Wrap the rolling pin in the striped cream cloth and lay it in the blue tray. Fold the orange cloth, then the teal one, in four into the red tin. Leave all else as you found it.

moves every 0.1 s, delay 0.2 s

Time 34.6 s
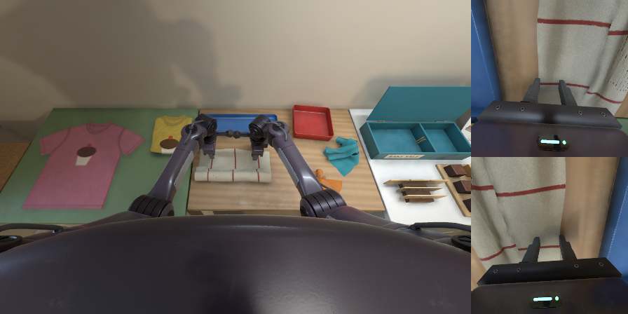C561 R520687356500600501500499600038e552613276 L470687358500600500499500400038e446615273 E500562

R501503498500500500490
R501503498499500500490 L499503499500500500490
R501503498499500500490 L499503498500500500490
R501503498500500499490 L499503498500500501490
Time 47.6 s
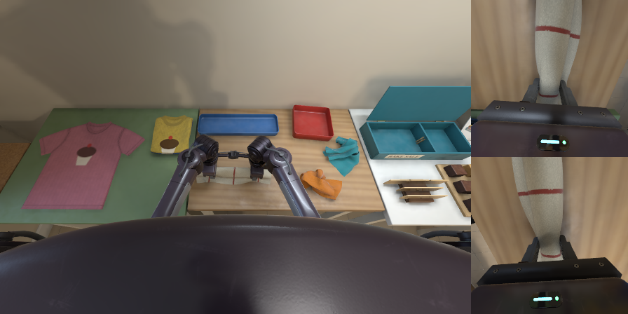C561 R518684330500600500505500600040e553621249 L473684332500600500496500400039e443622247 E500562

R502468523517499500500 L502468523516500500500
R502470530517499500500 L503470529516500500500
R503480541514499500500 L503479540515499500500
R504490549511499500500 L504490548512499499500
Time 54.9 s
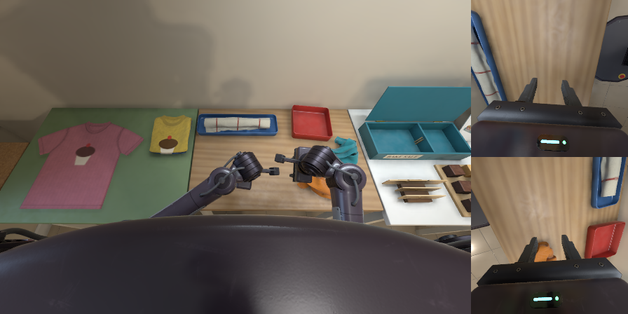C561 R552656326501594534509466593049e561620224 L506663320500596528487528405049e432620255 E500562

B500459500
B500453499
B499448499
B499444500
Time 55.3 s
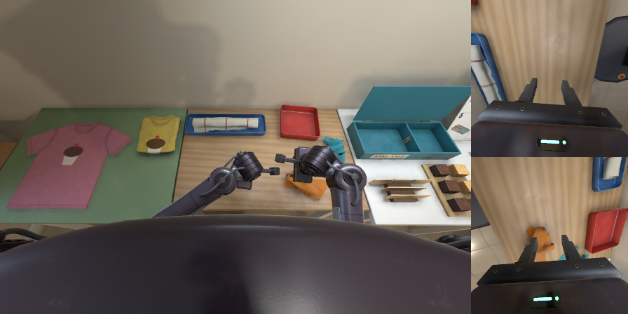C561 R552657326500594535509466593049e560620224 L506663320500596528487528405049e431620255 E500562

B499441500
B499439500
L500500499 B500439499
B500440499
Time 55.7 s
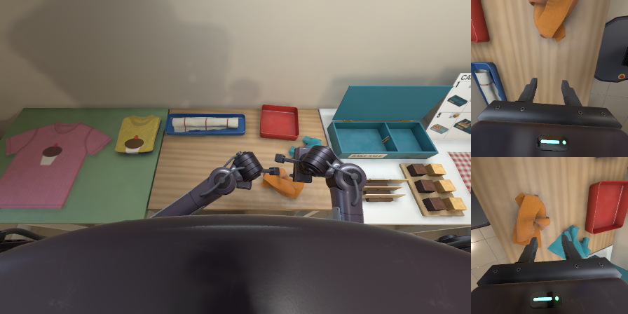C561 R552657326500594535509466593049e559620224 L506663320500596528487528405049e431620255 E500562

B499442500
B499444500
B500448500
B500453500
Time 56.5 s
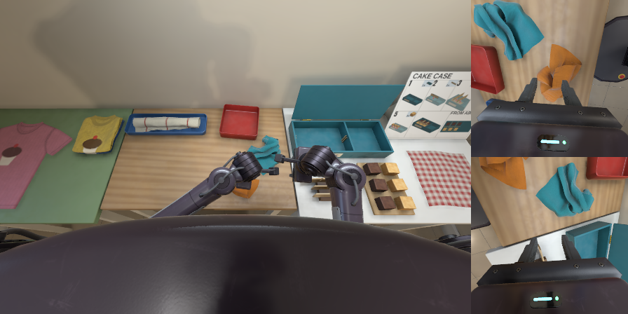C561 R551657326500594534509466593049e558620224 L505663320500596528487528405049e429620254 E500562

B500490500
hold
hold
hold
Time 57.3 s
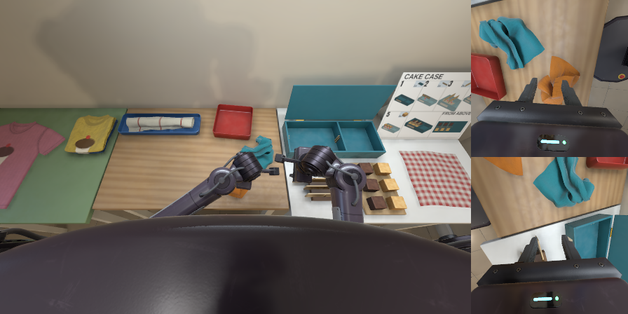C561 R552657326500594535509466593049e559620224 L506663320500596528487528405049e431620255 E500562

hold
hold
L502512499495500498495
L505525499490501496500
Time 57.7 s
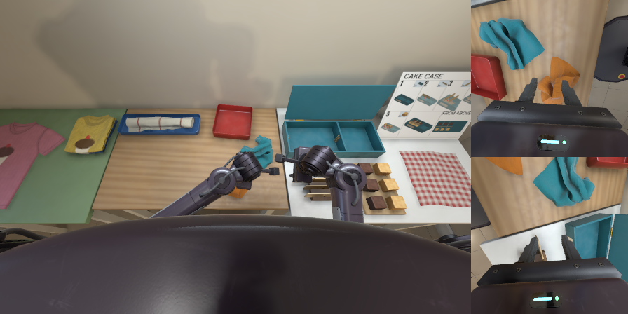C561 R552657326500594534509466593049e559620224 L506663320500596528487528405049e431620255 E500562

L507532497487501496495
L508534497486501496500
L507533498487501495500
L505529498490501496495
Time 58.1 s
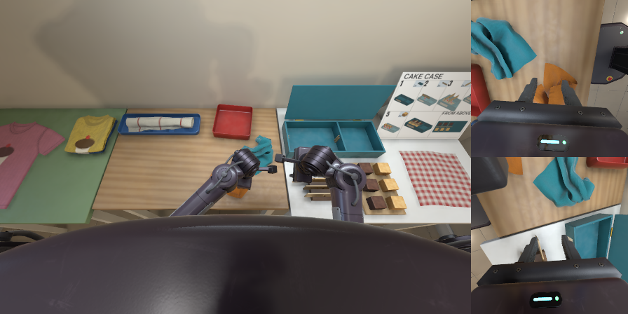C561 R552657326500594535509466593049e559620224 L509676320506599509487510401044e444622247 E500562

L502523498494501498500
L500518499498500499495
L499510499
L498503499501500500497
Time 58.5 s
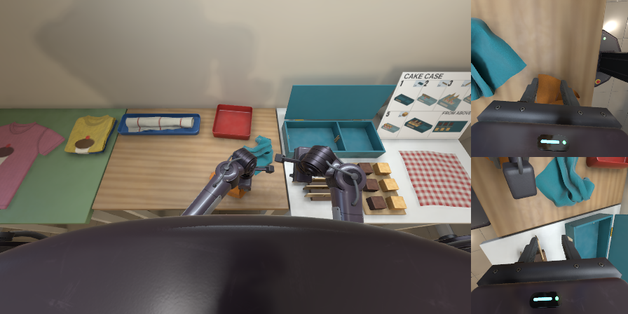C561 R552657326500594534509466593049e559620224 L510687319510599498486500401039e452621247 E500562

hold
L498503499
hold
hold
hold
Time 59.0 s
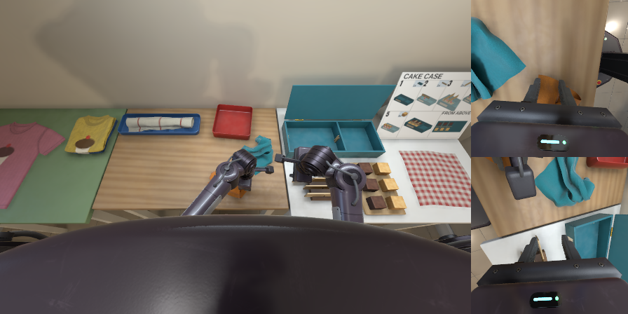C561 R552657326500594535509466593049e559620225 L510687319510599499486500401036e452621248 E500562

L498503499500500500490
L497503499500500500490
L497503499500500500490
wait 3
L497503499500500500490
L498503499500500500490
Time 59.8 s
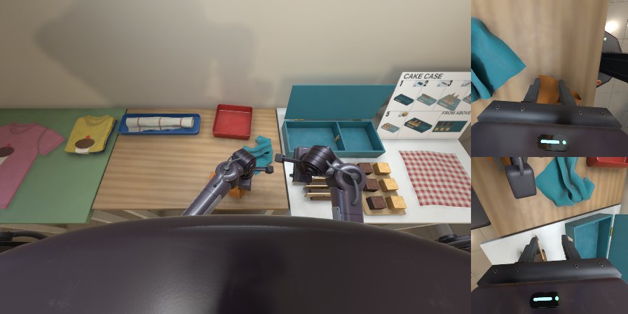C561 R552657326500594535509466593049e559620225 L510687320511599499486500401027e452621248 E500562

L498503499500500500490
L498503498500500500491
L498503498500499501493
hold
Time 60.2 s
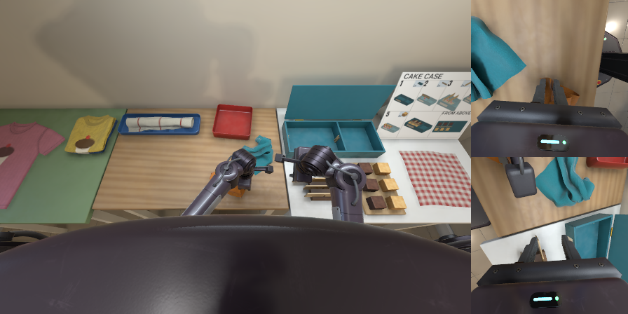C561 R552657326500594535509466593049e559620225 L510687320511599498486500401009e452621248 E500562

L498503499500500500500
hold
hold
L498502499
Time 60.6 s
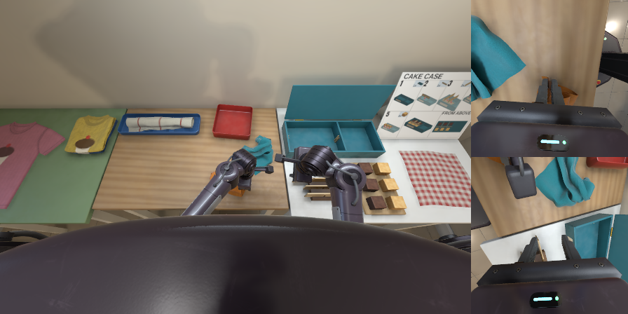C561 R552657326500594535509466593049e559620225 L510687319511599498486500401007e452621248 E500562

L499497499
L500490499
L500486500501500500495
L499487499
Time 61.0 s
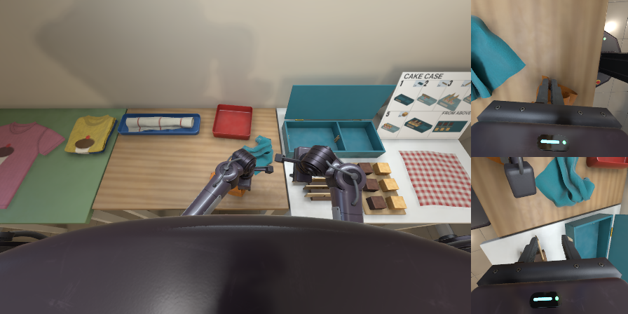C561 R552657326500594534509466593049e559620224 L510686319510599498486500401005e452621247 E500562

L499492499
L499497499
hold
hold
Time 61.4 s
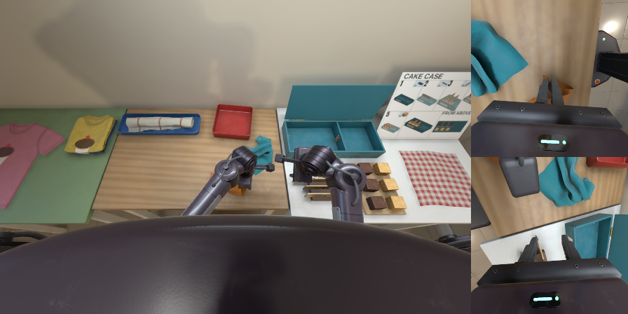C561 R552657326500594535509466593049e559620224 L510682319510599499486500401002e452621247 E500562

hold
hold
L497487500508499499500
L495474502515498499500
L494468501518498499500
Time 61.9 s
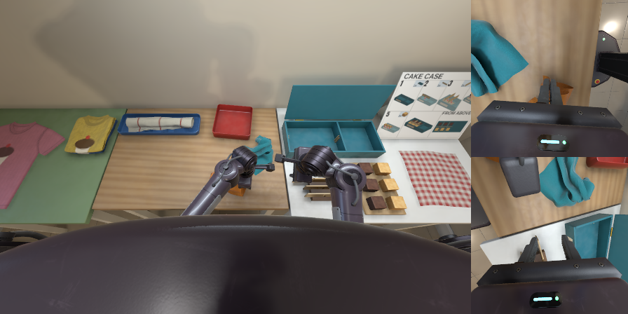C561 R552657325500594534509466593049e559620224 L510680319511599504487505401002e449621245 E500562

L493465503518498498500
L489459505517497497500
L486453508515496497500
L484450509514496497500
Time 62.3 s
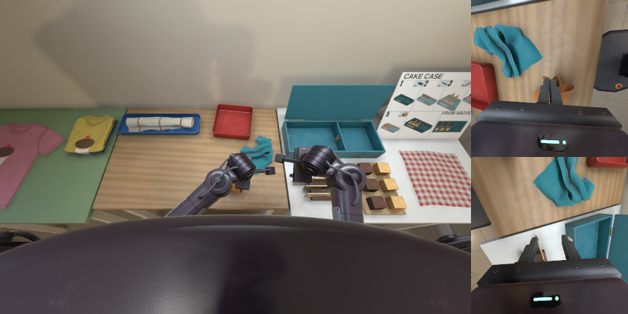C561 R552657326500594535509466593049e559620224 L507664321513594531491532406002e429621248 E500562

L483449509513496497500
L482448509512496497500
L482448509512497497500
L483448509512497496500
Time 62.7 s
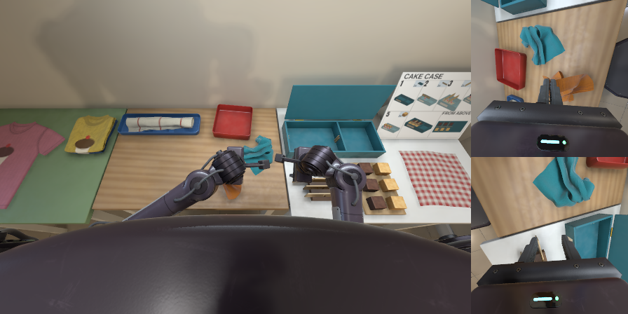C561 R552657326500594535509466593049e559620224 L499641326514585550499550414002e414615255 E500562

L485449509512497495500
L487457507510498496500
L490467505508499497500
L495482502
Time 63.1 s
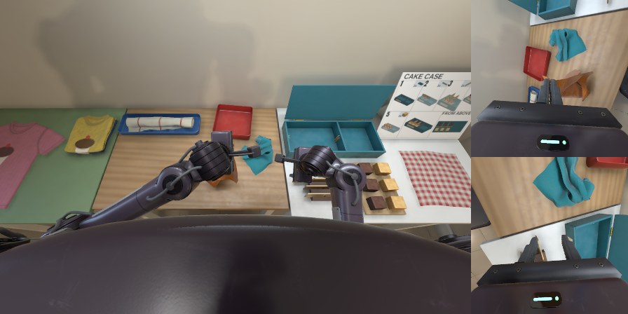C561 R552657326500594535509466593049e560620224 L493620329518575564506564424002e406610260 E500562

hold
hold
hold
hold
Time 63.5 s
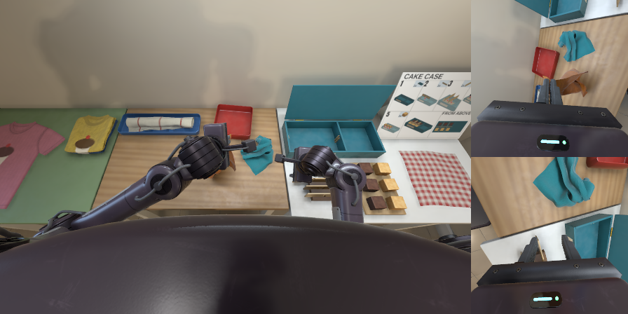C561 R552657326500594534509466593049e559620224 L491615330518572567507567426002e404609260 E500562

hold
hold
L501500499
hold
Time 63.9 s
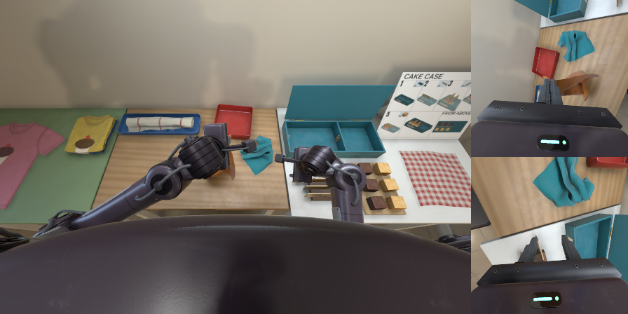C561 R552657326500594535509466593049e560620224 L491615330518572567507567426002e404609260 E500562

hold
hold
hold
hold
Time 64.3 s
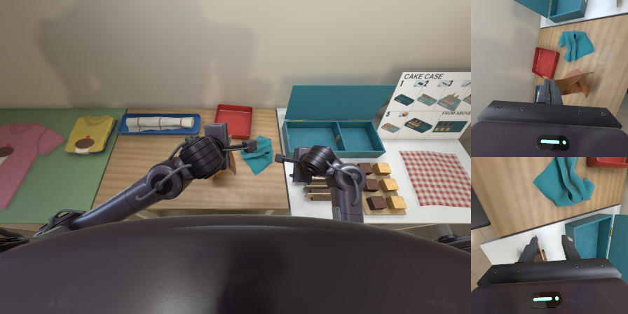C561 R552657326500594534509466593049e559620224 L491615330518572567507567426002e404609260 E500562

hold
hold
hold
hold
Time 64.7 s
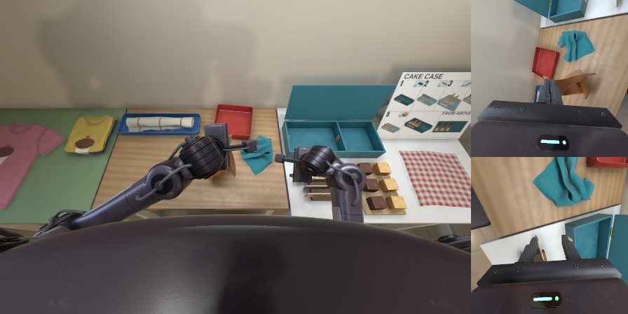C561 R552657326500594535509466593049e560620224 L492615330518572567507567426002e405609260 E500562

hold
hold
hold
L500499499501499500500
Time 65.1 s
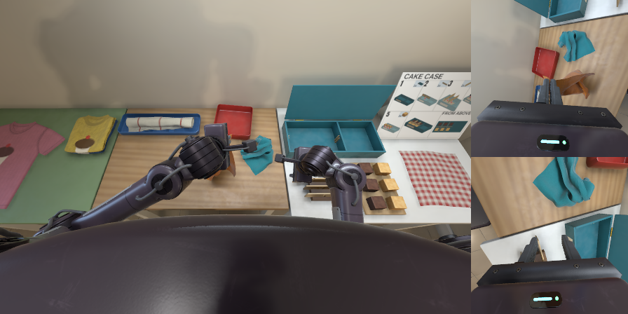C561 R552657326500594535509466593049e560620224 L491615330518572567507567426002e405609260 E500562

hold
L499500499500500500500
hold
hold
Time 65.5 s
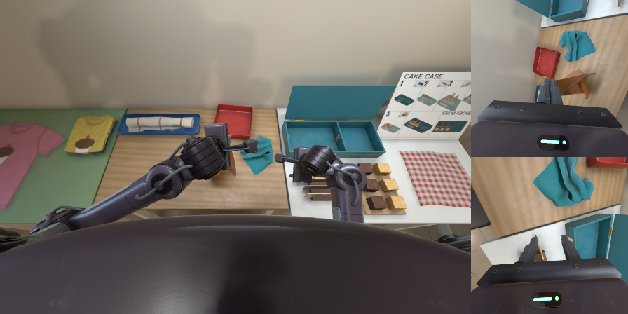C561 R552657326500594534509466593049e560620224 L491615330518572567507567426002e404609261 E500562

hold
hold
hold
hold
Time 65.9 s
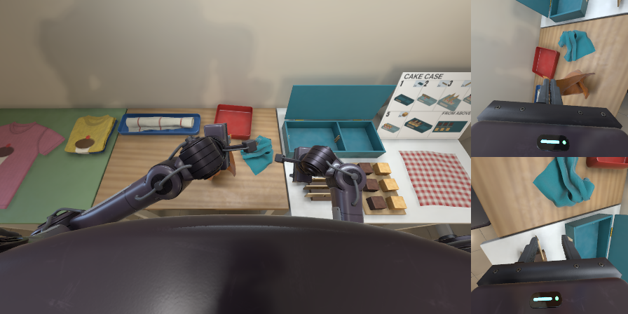C561 R552657326500594535509466593049e560620224 L491615330518572567507567426002e404609261 E500562

hold
hold
hold
hold
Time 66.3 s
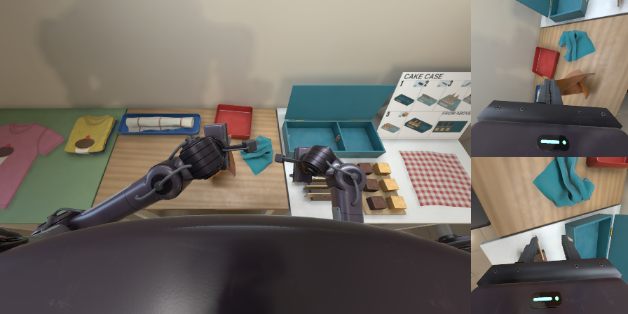C561 R552657326500594535509466593049e560620224 L491615330518572567507567426002e404609261 E500562

hold
R499500499500500500495 L489511499497500501500
R495500499 L477524500494500502500
R485501498499500500495 L467531500493499503500
R475502499498501500500 L460532501492499505500
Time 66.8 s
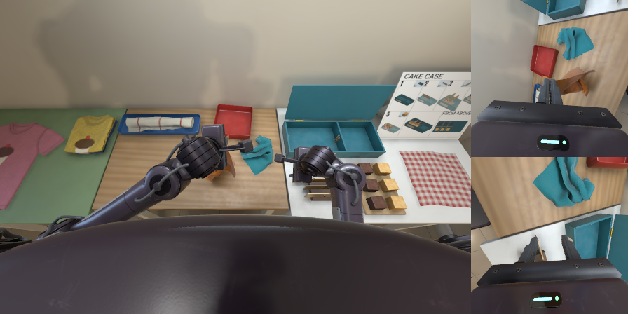C561 R551657325500594534509466594049e560620224 L487621330517576563506563423002e406612250 E500562

R469503500498501500494 L458534501492499506500
R468503499498501501500 L458535502491498506500
R469503499498501501500 L459535503490499505500
R469502499498501501500 L460536502490499504500
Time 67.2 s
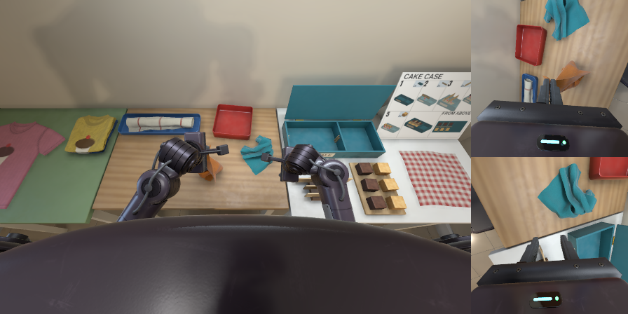C561 R538658326500595531511469594044e565620229 L469636332510584553503553415002e421618228 E500562

R470502498498501501500 L461536501490499503500
R469502498 L461536501490500503500
R469502498499501500500 L462537500490500502500
R470502498498502501500 L462536501490500502500
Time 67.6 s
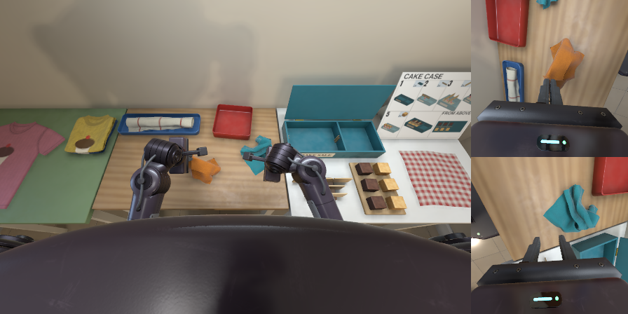C561 R525659325500596529512471595038e566621235 L451653332506592539501539408002e443619222 E500562

R469502498498502501500 L462535501489500502500
R469502498 L462535501490499503500
R470502498499501501500 L462535501490499503500
R471502497498502501500 L463533501490500502500
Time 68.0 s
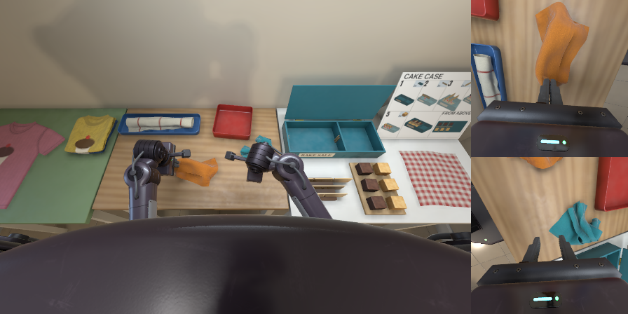C561 R511661325500596526515474595038e565621243 L434669333503597524500524403002e448621231 E500562

R476501497 L471527500492500502500
R484500498 L479519500495500502500
R492500498 L489509499498500501500
hold
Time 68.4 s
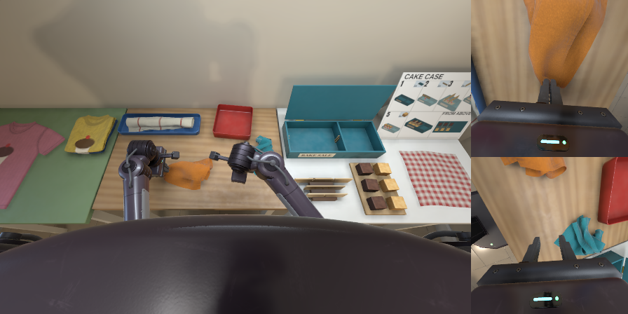C561 R501661324500597525517476596038e562621248 L421682333500599511500511401002e443622239 E500562

hold
hold
hold
hold
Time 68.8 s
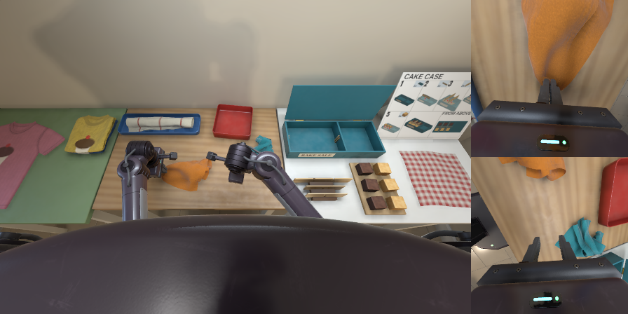C561 R500661324500597525517476596038e561621249 L420683333500599511500511401002e442622240 E500562

R501500500 L501499500
R502500500
L501498500
hold
hold
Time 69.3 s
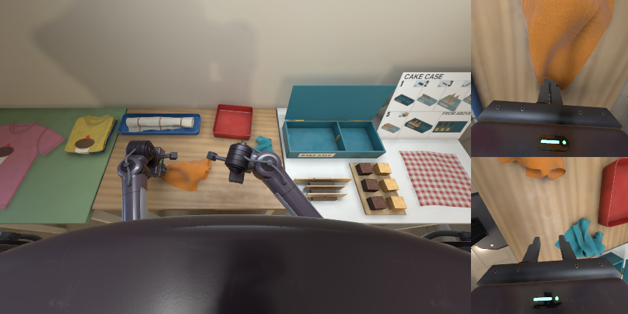C561 R500662324500597525517476596038e561621248 L420683333500599511500511401002e442622240 E500562

hold
L501500499
L503500499 B500502500
L505499499 B500504500
L506499499 B500506500
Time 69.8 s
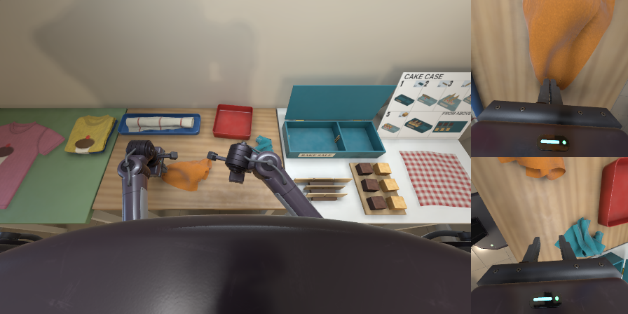C561 R500662324500597525517476596038e561621248 L421683334500599511500511401002e442622240 E500562

L507500499 B500508500
L509500499 B500510500
L510499499 B500511500
L512499499 B500512500
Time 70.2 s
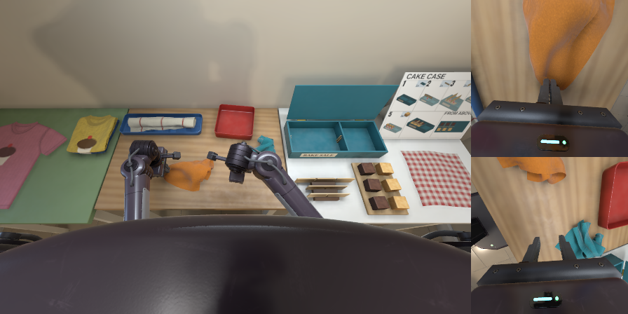C561 R500662324500597525517476596038e561621248 L424683334500599511500511401002e442622239 E500562

L514499499 B500513500
L514499499 B500514500
L515499499 B500515500
L516499499 B500516500
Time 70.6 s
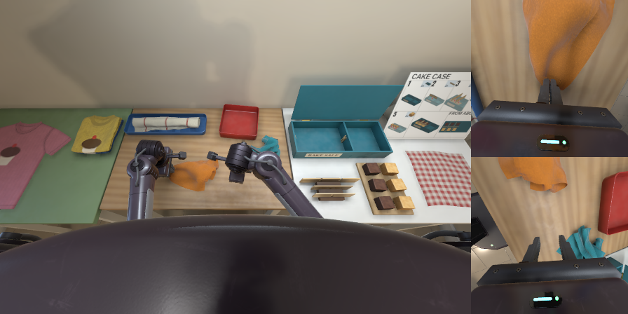C561 R500662324500597525517476596038e561621248 L430682334500599511500511401002e441622238 E500562

L515500499 B500516500
L515500499 B500516500
L516499499 B500515500
L515499500 B500514500
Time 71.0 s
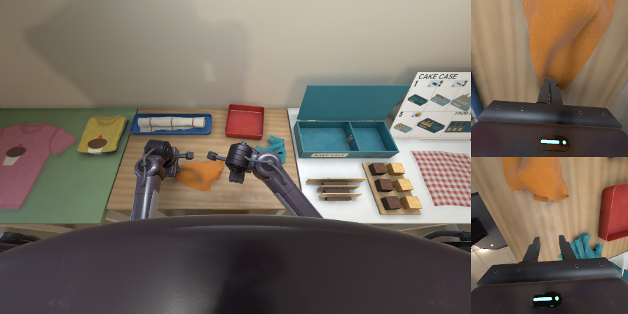C561 R500662324500597525517476596038e561621248 L437683334500599511500511401002e441622237 E500562

L514499499 B500513500
L513499499 B500513500
L512499499 B500512500
L510500499 B500510500
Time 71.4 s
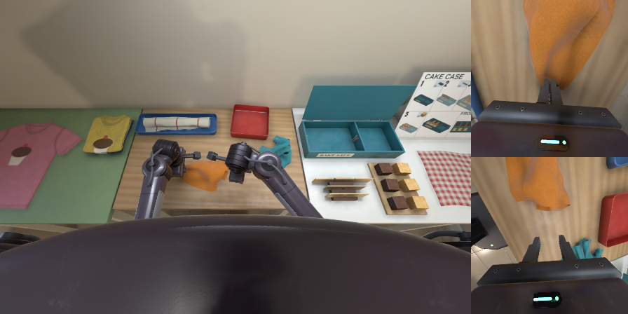C561 R500662324500597525517476596038e561621248 L443682334500599511500511401002e440622237 E500562

L508500499 B500508500
L507499499 B500506500
L506498499 B500504500
B500503500
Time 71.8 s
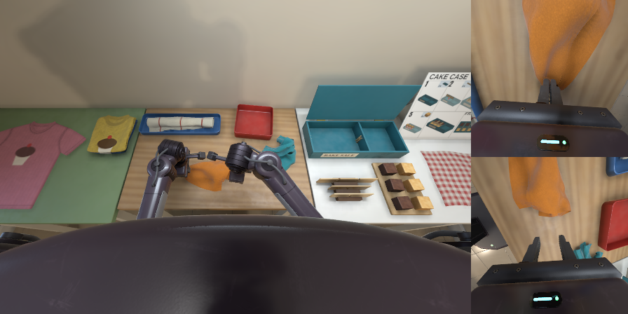C561 R501662324500597525517476596038e561621248 L446683334500599511500511401002e440622237 E500562

hold
hold
hold
hold
